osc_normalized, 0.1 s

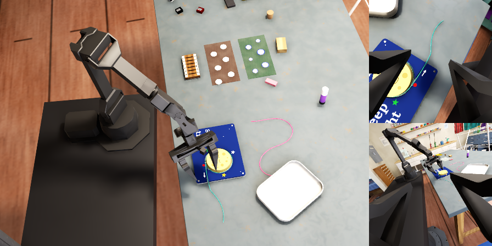R 269 -154 1061, 12 99 -8, 99 -12 -3, 66. L 349 227 914, 29 -55 -78, -91 -42 -3, 66. Camera 404 -416 2197, -7 54 -84, 99 -3 -11

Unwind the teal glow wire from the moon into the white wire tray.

[0.000, 0.000, 0.000, 0.000, 0.000, 0.000, -1.00, -0.008, -0.030, -0.032, 0.003, 0.028, -0.028, -1.00]
